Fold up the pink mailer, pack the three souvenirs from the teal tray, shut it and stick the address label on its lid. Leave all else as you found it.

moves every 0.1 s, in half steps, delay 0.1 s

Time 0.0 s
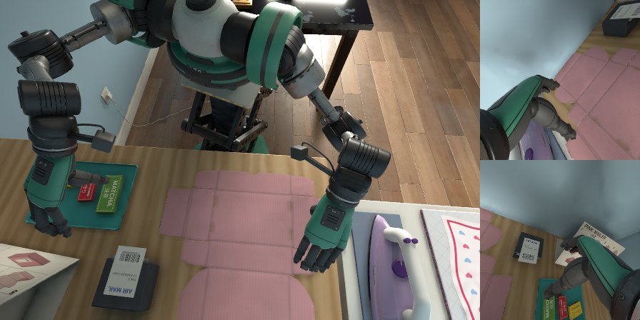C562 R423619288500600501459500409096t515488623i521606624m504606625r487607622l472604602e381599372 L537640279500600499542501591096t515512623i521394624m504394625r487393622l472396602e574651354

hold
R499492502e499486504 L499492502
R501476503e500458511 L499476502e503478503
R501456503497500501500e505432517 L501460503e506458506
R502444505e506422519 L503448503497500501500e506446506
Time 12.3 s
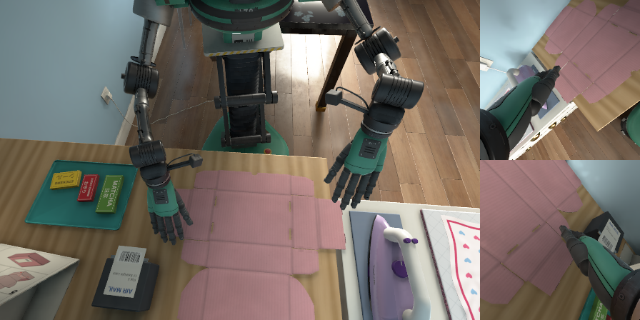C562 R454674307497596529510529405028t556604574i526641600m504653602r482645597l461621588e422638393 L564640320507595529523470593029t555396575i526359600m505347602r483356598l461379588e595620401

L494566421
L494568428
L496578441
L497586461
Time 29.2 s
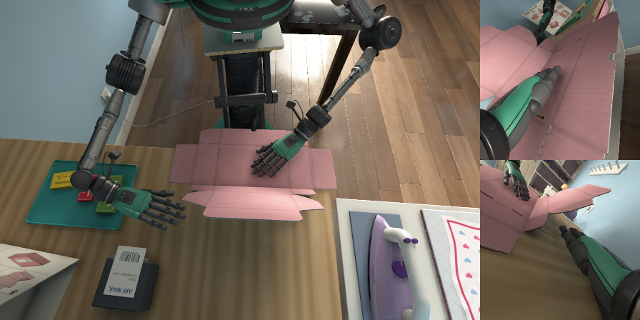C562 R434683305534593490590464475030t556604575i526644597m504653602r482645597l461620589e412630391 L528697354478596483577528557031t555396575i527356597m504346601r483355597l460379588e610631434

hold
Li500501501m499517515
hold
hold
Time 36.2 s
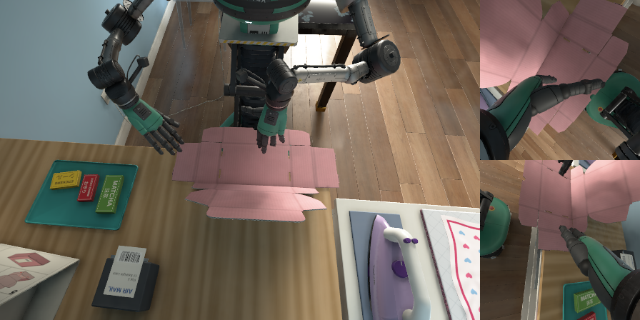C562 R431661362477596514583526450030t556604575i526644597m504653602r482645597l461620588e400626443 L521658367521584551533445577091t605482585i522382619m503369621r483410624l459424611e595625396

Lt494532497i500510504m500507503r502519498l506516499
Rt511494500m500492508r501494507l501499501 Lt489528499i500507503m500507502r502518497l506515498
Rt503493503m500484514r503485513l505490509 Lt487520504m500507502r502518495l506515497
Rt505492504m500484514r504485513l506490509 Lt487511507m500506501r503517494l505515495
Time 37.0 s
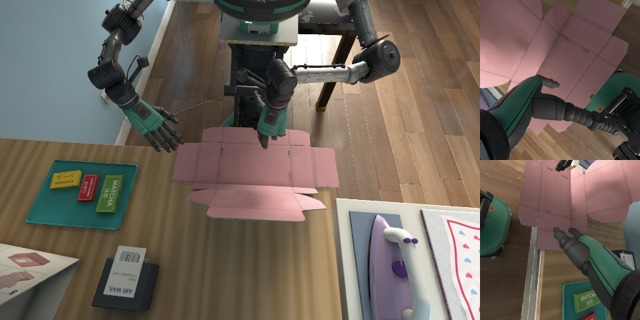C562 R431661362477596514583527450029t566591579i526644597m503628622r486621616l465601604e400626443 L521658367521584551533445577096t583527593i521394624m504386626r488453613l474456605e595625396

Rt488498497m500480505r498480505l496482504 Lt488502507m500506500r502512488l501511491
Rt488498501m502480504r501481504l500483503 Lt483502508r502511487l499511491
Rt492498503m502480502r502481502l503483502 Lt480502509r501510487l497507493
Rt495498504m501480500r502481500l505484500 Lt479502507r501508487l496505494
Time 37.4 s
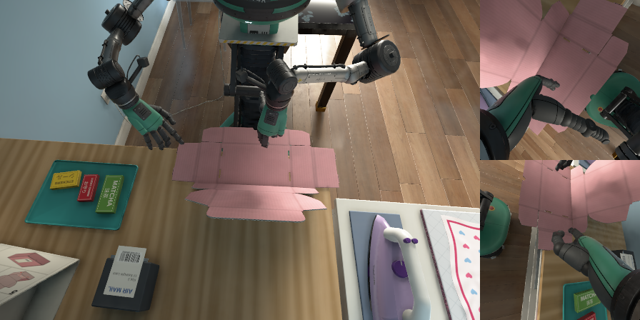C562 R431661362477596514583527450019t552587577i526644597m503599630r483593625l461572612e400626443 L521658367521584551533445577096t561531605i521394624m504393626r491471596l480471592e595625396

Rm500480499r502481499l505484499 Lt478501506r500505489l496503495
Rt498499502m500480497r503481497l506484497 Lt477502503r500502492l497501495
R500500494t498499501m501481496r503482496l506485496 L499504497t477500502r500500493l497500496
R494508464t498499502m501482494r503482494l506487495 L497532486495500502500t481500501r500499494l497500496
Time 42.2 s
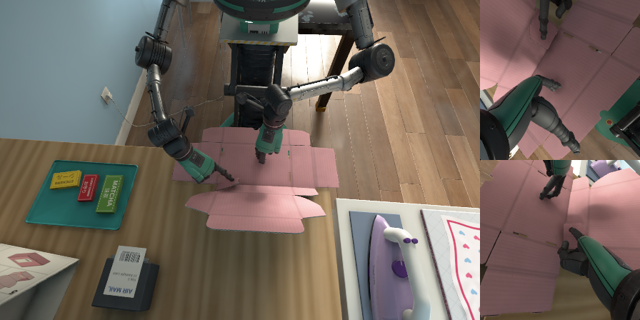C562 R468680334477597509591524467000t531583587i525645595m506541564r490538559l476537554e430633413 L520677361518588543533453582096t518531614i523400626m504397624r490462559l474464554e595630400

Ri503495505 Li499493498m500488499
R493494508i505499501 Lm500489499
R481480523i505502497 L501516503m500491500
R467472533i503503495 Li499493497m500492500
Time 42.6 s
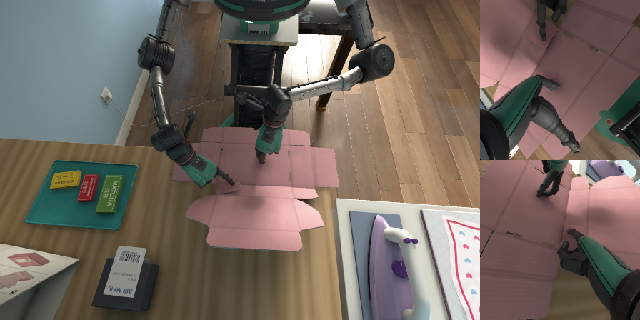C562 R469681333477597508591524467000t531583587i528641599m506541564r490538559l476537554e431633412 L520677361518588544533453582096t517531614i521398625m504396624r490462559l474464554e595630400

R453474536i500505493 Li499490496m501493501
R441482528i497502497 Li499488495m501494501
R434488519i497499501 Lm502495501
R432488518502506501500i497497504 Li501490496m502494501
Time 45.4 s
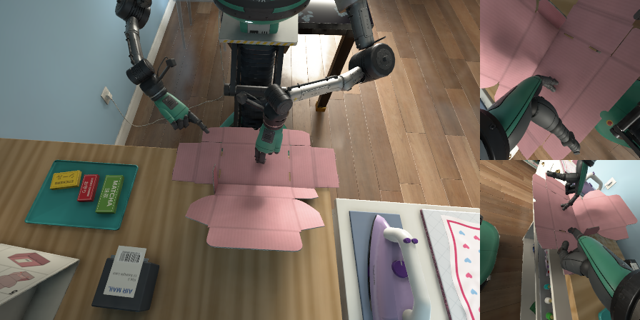C562 R451680385506600495582492443000t531583587i527643597m506541564r490538559l476537554e402629481 L520677361518589543533454582096t517531614i521387621m504398626r490462559l474464554e595630400

R558552568489516483500 Lm502483496
R570558553490518486500 Li498503501m503481495
R575558544490520488500e573522569 Lm503481495
R578560539489518490500e576522559 Li499503501
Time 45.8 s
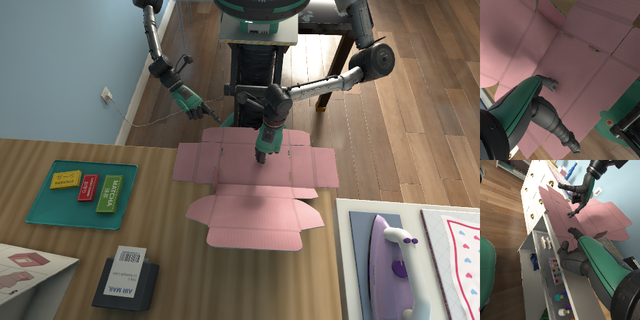C562 R463689397516598486574479436000t531583587i527643597m506541564r490538559l476537554e411631495 L520677361518588543533453582096t517531614i520388622m504396625r490462559l474464554e595630400

R573566535491516490500e571520545
R562564518495512492500e556524520 Lm502486497
R546556491e541534492 L501518503i499503501m501489499
R531534468e531538473 Li498502501m500494501
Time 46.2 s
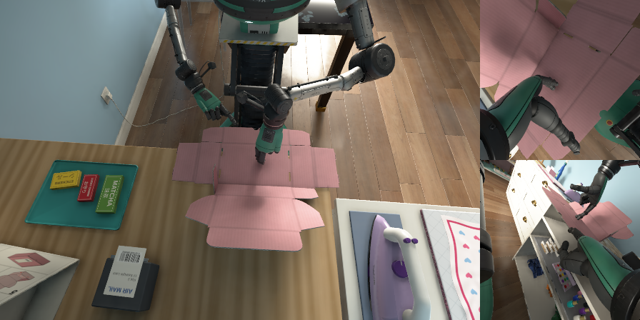C562 R478702404520595477564469429000t531583587i527643597m506541564r490538559l476537554e426636505 L520677361518589543533454582096t517531614i519390622m505393623r490462559l474464554e595630400

R517504457e525532471 Li498502501m498499502
R509476463 Li498502501m498501503
R504454476502500501500 Lm498503504
R500444481503500503500i498501499 Li499502500m498504504
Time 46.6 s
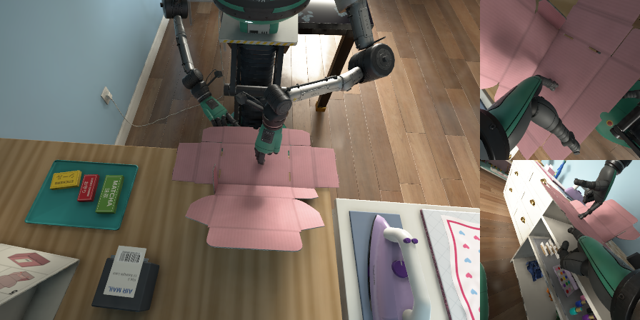C562 R483703396521595477564469429000t531583587i528642598m506541564r490538559l476537554e432643500 L519677361518589543534454582096t517531614i517393623m504396624r490462559l474464554e595630400

R497440478505502504500i497504496 Lm499503504
R498440470507502505500i495506493 Lm500500503
R497444461509502505500i494508490 Lm501496501
R495452454509502505500i493509488e514534450 Lm501493500
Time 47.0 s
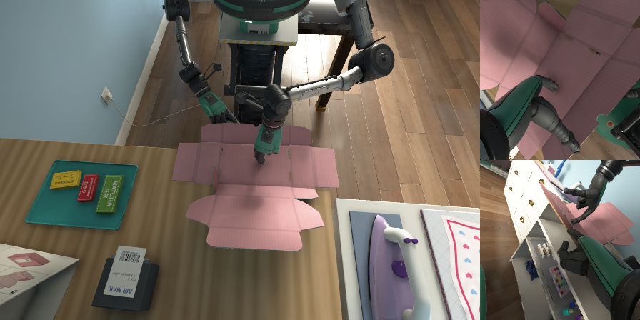C562 R482693393517596480565474428000t531583587i528642599m506541564r490538559l476537554e434645498 L519677360517589542534454582096t517531614i516395623m503397627r490462559l474464554e595630400

R496462446508502507500i493509487 Lm502491498
R496474441507502505500i493507490 Lm502489497
R496488439 Lm502488496
R496502446502502501500i497505492 Lm501487496
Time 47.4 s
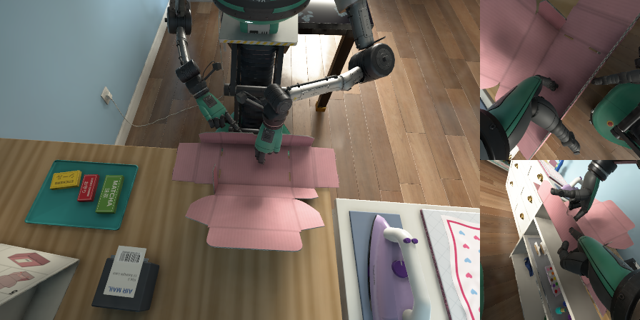C562 R482685384512598486566482428000t531583587i525646594m506541564r490538559l476537554e435652486 L519677361518589542534454582096t517531614i517394623m504395625r490462559l474464554e595630400

R497510454i499505493 Lm501487498
R497508473i502505493 Lm500492500
R497500501503504499500i504503494 Lm499496502
R499494525i504500499 Lm499500503
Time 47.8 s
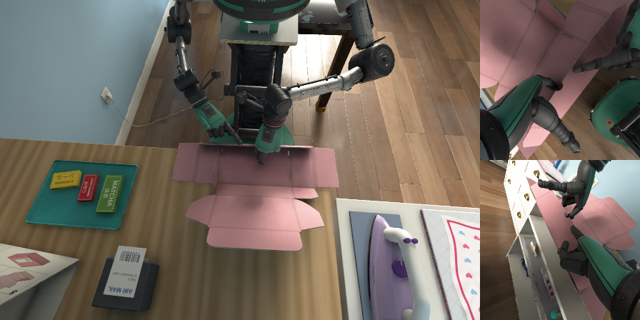C562 R481686375512598486567482428000t531583587i526650588m506541564r490538559l476537554e436654477 L520677361518589543533454582096t517531614i517394623m504393623r490462559l474464554e595630400

R501492543500502500500i503499501 Lm499502504
R503500552499500497500i501499502e500480558 Lm499503504
R503510552497500497500i497499501
R500518547495500496500i494500500 Lm500499502
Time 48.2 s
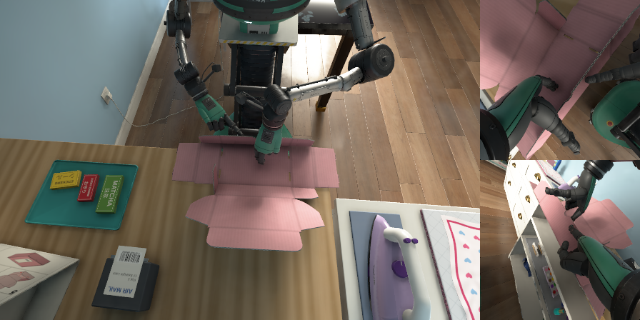C562 R481685383513598485566481427000t531583587i531648590m506541564r490538559l476537554e435651486 L519677360518589542534454582096t517531614i517395623m504396626r490462559l474464554e595630400

R494524540i491497503 Lm500496501
R472516530504496501500i491492509 Lm501493500
R436502517509490510500i498494508 Lm501490499
R410490508514484516500i504498503e431476479 Lm501488498
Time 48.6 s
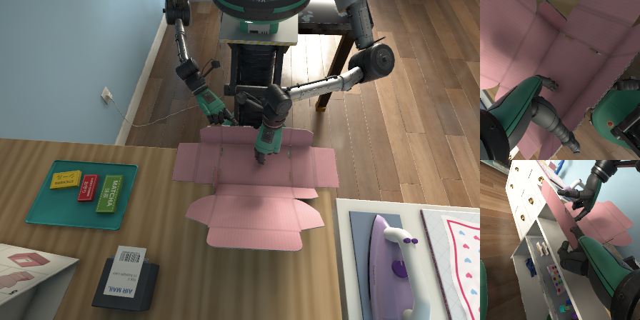C562 R477689392514598485567480429000t531583587i521643597m506541564r490538559l476537554e429644495 L519677361517589542534454582096t517531614i517394623m504396626r490462559l474464554e595630400

R399486504517484517500e430474470 Lm500487497
R397486503519484518500i503501498e432470469 Lm500486497
R399486504519484518500e437466469
R421488501514488514500i501501499 Lm500489498
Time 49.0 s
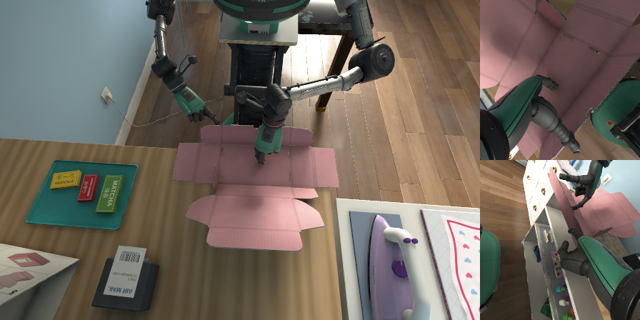C562 R458686394504600496576495435000t531583587i526643597m506541564r490538559l476537554e418640491 L519677361518589543534454582096t517531614i517394623m504394624r490462559l474464554e595630400

R462494499506494506500 Lm500490499
Lm500492500
Lm500494501
Lm500496502
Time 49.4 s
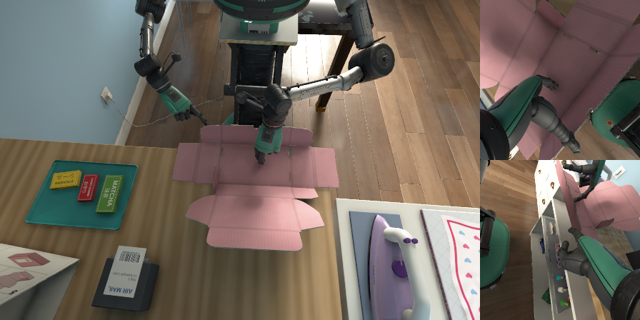C562 R447685395498600502579503439000t531583587i527644596m506541564r490538559l476537554e412636488 L519677361518589543533454582096t517531614i517394623m504394624r490462559l474464554e595630400

Lm500497502
R492502497 Lm500498502
R460510488 Lm500496502
R435520479
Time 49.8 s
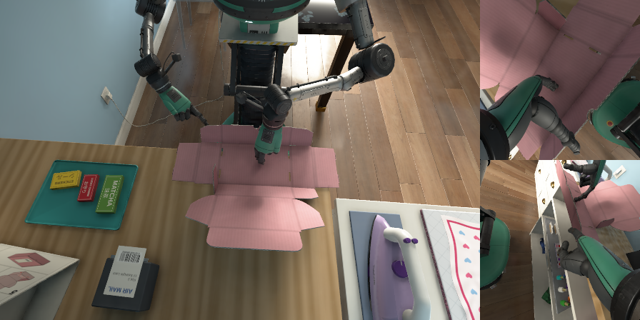C562 R447685395498600502579503439000t531583587i527644596m506541564r490538559l476537554e412636488 L519677361518589542534454582096t517531614i517395623m504396625r490462559l474464554e595630400

R469516480 Lm500494501
R519504483 Lm500492500
R545494482 Lm501489499
R546488474 Lm501487497
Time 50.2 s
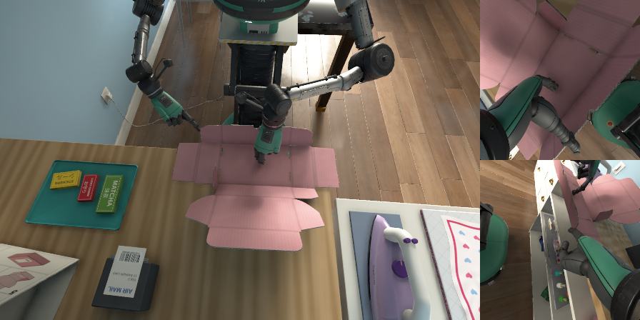C562 R441688391498600502579503439000t531583587i527644596m506541564r490538559l476537554e410636485 L519677361518589542534454582096t517531614i517395623m504396626r490462559l474464554e595630400

R526482458501492503500 Lm501485497
R505478444503484503500 Lm500485496
R499476438504480506500 L504518506
R503478437504476506500i499500500e496508411 Lm500487498
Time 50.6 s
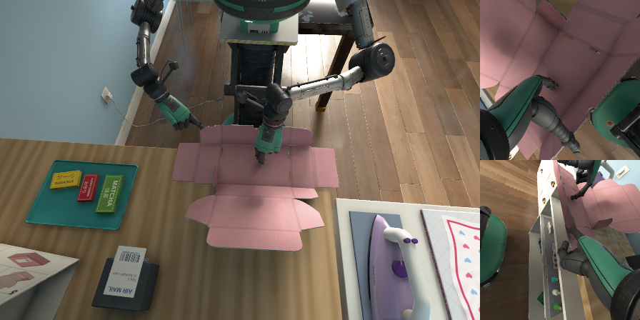C562 R447684382495600503584506446000t531583587i528643597m506541564r490538559l476537554e408638469 L519677361518589543533454582096t517531614i517394623m504393624r490462559l474464554e595630400

R512480438504474506500i498501499e507510411 L505518504m500490499
R522482438504474506500i497501499 Lm500493500
R533484444504474508500i496502498 Lm500495501
R542486449503472510500i497503497 Lm500498502
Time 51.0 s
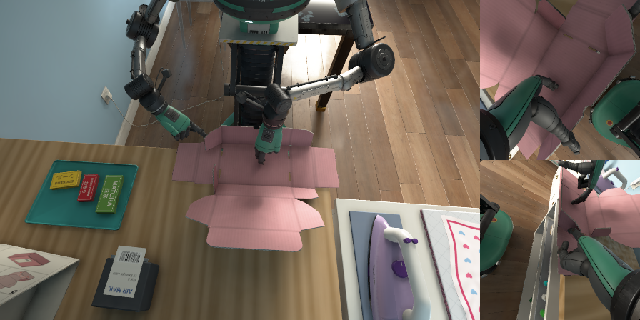C562 R449680371490599505591511461000t531583587i527643598m506541564r490538559l476537554e409640454 L519677361518589543533454582096t517531614i517394623m504393624r490462559l474464554e595630400

R551490459501470509500i498503497 Lm500499503
R558494470501468509500i501502497 Lm501499503
R560504486502466507500i504503496
R558510498501468504500i507504493 Lm501495501
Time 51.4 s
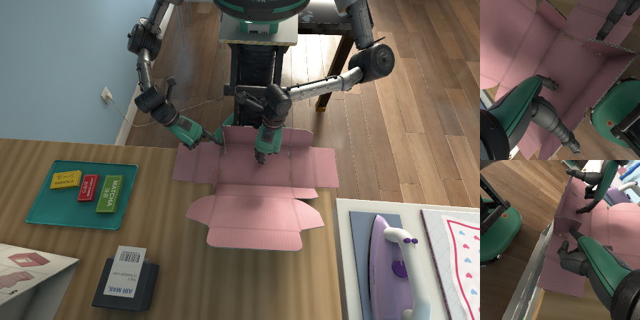C562 R459678362482598503597518483000t531583587i524645596m506541564r490538559l476537554e415640438 L519677361518589542534454582096t517531614i517395623m504396626r490462559l474464554e595630400

R547516511499480502500i507504493 Lm500493500
R531518520499492502500i506504493 Lm500491499
R517518523i502505493 Lm499489498
R509512516i498505492 Lm499487497
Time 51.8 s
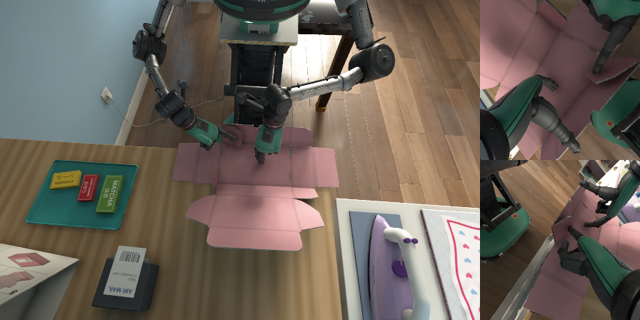C562 R469681364479598500598521499000t531583587i531647593m506541564r490538559l476537554e419641434 L519677361518589542534454582096t517531614i517395623m504395626r490462559l474464554e595630400

R499500497i493504494 Lm499487496
R486488480i490498503 Lm500487497
R469482474501508498500i490491512
R454482479501520496500i495488515 Lm500492500
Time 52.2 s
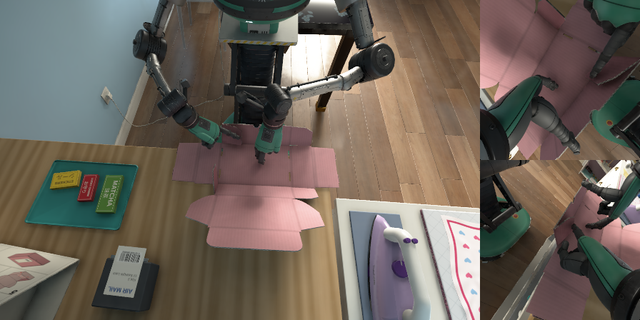C562 R468680364479598500598521498000t531583587i523650588m506541564r490538559l476537554e419641434 L519677361518589543534454582096t517531614i517395623m504393624r490462559l474464554e595630400

R443486492499528496500i503491511 Lm500495501
R436494507498530493500i506499502 Lm500498502
R436504519497530490500i506502498 Lm500500503
R439512529497528486500i503503497e471500575 Lm500501503
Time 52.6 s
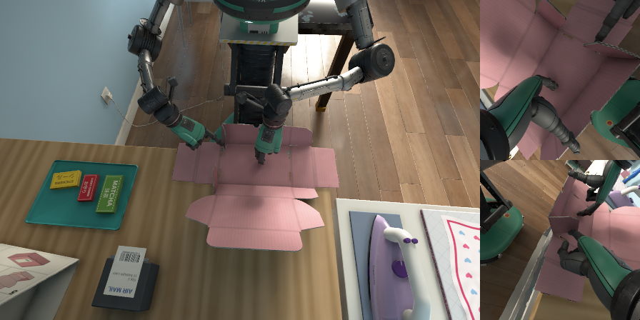C562 R457678363483599503597517481000t531583587i523641600m506541564r490538559l476537554e414640439 L519677361518589543534454582096t517531614i517395623m504394624r490462559l474464554e595630400

R445520535492524480500 Lm500501503
R452524540490522475500 Lm500499502
R453528542489522473500 Lm500497502
R457530544488522474500 Lm500495501
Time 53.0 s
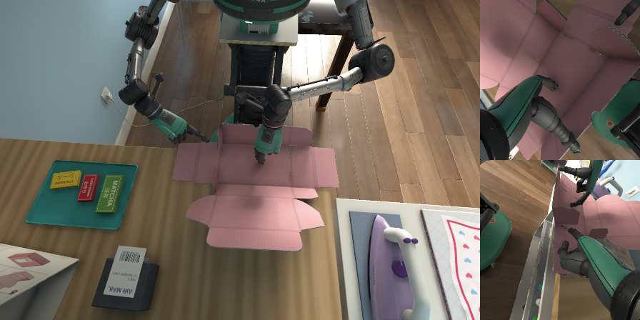C562 R446682370498600500593502462000t531583587i526644597m506541564r490538559l476537554e408639457 L519677361518589543534454582096t517531614i517395623m504396626r490462559l474464554e595630400

R468538548487524476500 Lm500493500
R478548554488524479500 Lm501491499
R489556560488526481500 Lm501489498
R495558556489524483500 Lm501488497
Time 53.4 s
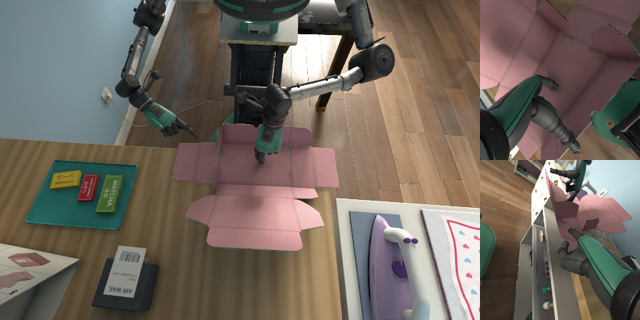C562 R439689380516598489583481447000t531583587i526644597m506541564r490538559l476537554e412641478 L519677361518589542534454582096t517531614i517395623m504395626r490462559l474464554e595630400

R498538535493514489500 Lm500487497
hold
Lm500490499
R501502496502500501500 Lm500492500
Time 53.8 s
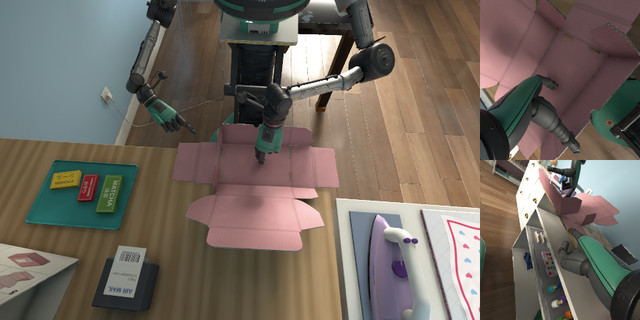C562 R438697388523596481574470440000t531583587i526644597m506541564r490538559l476537554e420642489 L520677361518589543533454582096t517531614i517394623m504393624r490462559l474464554e595630400

R501508496 Lm500494501
R508536490 Lm500496501
R514562478500502500500 Lm500497502
R522546463
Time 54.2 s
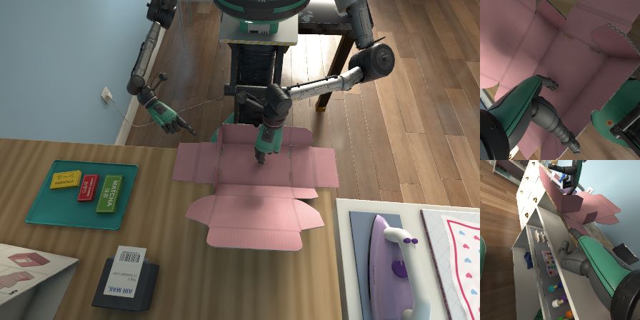C562 R439700387523596482574471440000t531583587i526644597m506541564r490538559l476537554e420643488 L519677361518589543534454582096t517531614i517395623m504394625r490462559l474464554e595630400

R528516453 Lm500497502
R528496451 Lm500496501
R526488456500496500500 Lm500494501
R513474469501490503500 Lm499492500
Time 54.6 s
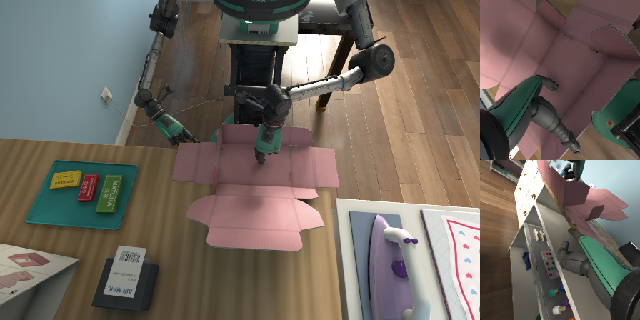C562 R444706378523596482574471439000t531583587i526644597m506541564r490538559l476537554e422647479 L519677361518589542534454582096t517531614i517395623m504396626r490462559l474464554e595630400

R501458479502486505500i501500499 Lm499491499
R498450482504480506500i501502497 Lm501489498
R499448478506474506500i501503494 Lm502488498
R504450476507474509500i499504494 Lm504488498
